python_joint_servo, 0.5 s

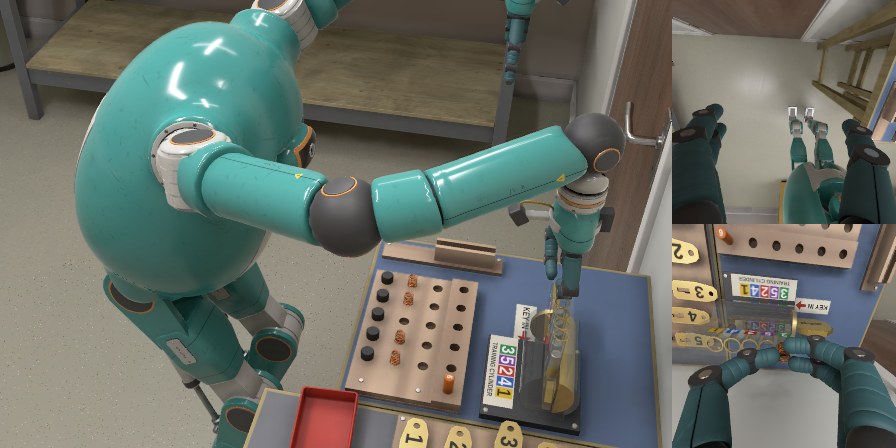R joints 122 65 -79 65 105 -102 -70, 601 -284 148, 0 3 -100, -15 99 3, 5, tips 0 -13 130, 12 7 130, -12 11 131. L joints 129 72 -75 91 -67 106 -38, 495 223 203, 0 0 -100, 0 -100 0, 126, tips 0 75 145, 12 -74 147, -12 -74 147. Torso joints 415. Base. Camera 492 -1180 974, -17 74 -65, 98 22 0
right.servo_j([2.128, 1.130, -1.379, 1.130, 1.834, -1.776, -1.216])
right.gripper.move(0.005)
right.move_thumb(0.000, -0.013, 0.130)
right.move_index(0.012, 0.007, 0.130)
right.move_middle(-0.012, 0.011, 0.131)
left.servo_j([2.256, 1.255, -1.314, 1.591, -1.163, 1.857, -0.667])
left.gripper.move(0.126)
left.move_thumb(0.000, 0.075, 0.145)
left.move_index(0.012, -0.074, 0.147)
left.move_middle(-0.012, -0.074, 0.147)
torso.move(0.415)
base.move(0.000, 0.000, 0.000)

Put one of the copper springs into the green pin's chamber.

right.servo_j([2.108, 1.136, -1.376, 1.154, 1.830, -1.756, -1.206])
right.gripper.move(0.003)
right.move_thumb(0.000, -0.012, 0.129)
right.move_middle(-0.012, 0.009, 0.130)
